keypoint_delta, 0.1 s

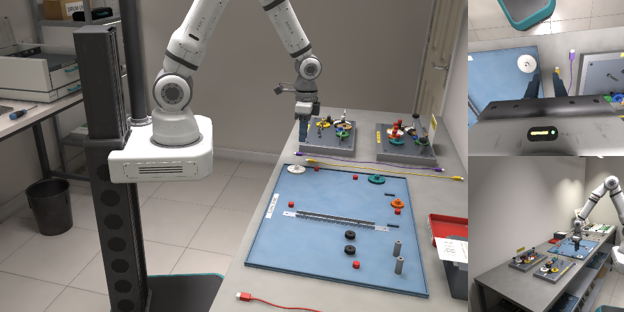R 219 510 1254, 0 100 0, 28 0 96, 27. Base. Camera 615, 0 42 91, 100 0 0

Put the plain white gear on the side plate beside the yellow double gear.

R484518463499499500499499500 B500500500
